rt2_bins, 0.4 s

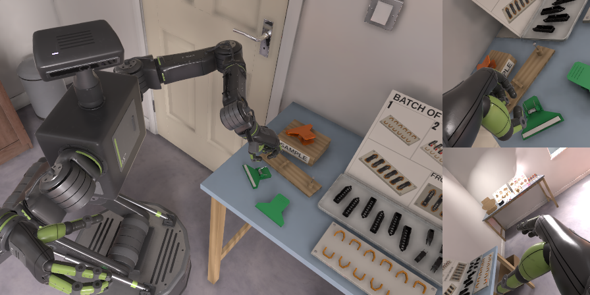R 223 -405 336, 85 46 -27, 49 -87 6, 96, tips 15 -12 123, 21 106 124, 4 106 125, -13 107 122, -28 104 102. L 493 84 72, 1 0 -100, -89 -46 -1, 7, tips 18 -32 106, 18 -63 108, 6 -44 74, -10 -40 66, -21 -39 59. Base. Camera 447 -649 892, -8 68 -73, 98 17 5

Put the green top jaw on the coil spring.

0 128 128 128 128 128 128 0 128 128 128 128 128 128 128 128 128 128 128 128 128 128 128 128 128 132 128 128 128 231 129 131 132 127 124 133 128 128 128 128 128 128 128 128 128 128 128 128
